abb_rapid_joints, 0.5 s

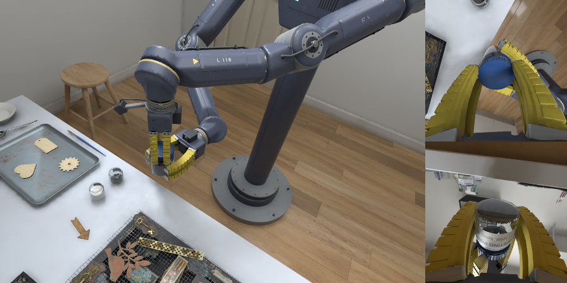R joints 42 16 -82 72 -31 -77 133, 749 -79 60, 100 -6 0, 6 100 0, 61. L joints 68 -16 -47 26 72 -109 -159, 733 -78 112, 0 0 -100, -74 -68 0, 56. Camera 1065 270 619, -62 -37 -69, -61 79 13
T_ROB_R: MoveAbsJ [41.9,15.9,-81.9,71.9,-31.0,-76.6,132.7], vmax, fine, tool0;
T_ROB_R: g_MoveTo 60.6;
T_ROB_L: MoveAbsJ [68.1,-15.8,-46.8,26.2,72.4,-109.2,-158.7], vmax, fine, tool0;
T_ROB_L: g_MoveTo 55.6;

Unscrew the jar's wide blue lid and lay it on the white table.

T_ROB_R: MoveAbsJ [41.8,15.9,-81.5,72.2,-30.4,-77.0,132.1], vmax, fine, tool0;
T_ROB_R: g_MoveTo 47.1;
T_ROB_L: MoveAbsJ [67.8,-16.7,-42.2,25.4,68.4,-109.9,-102.9], vmax, fine, tool0;
T_ROB_L: g_MoveTo 46.0;
